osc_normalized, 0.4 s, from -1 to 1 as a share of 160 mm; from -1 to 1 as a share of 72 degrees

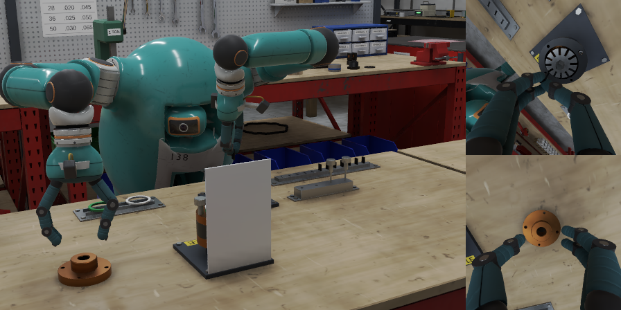R 650 -429 936, 14 -5 -99, -26 -96 1, 58, tips 0 -38 145, 12 37 146, -12 37 146. L 418 -31 980, -31 13 -94, 70 -64 -32, 0, tips 0 5 144, 12 -5 146, -12 -3 145. Base. Camera 1627 -632 1320, -86 43 -26, 45 89 -2

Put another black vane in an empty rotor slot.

[0.000, 0.000, 0.000, 0.000, 0.000, 0.000, 0.08, 0.000, 0.000, 0.000, 0.000, 0.000, 0.000, 0.000, 0.000, 0.000, 0.006, -0.025, -0.027, 0.002, -0.001, -0.001, 1.00, 0.000, 0.000, 0.000, 0.000, 0.000, 0.000, 0.000, 0.000, 0.000, 0.000, 0.000, 0.000]
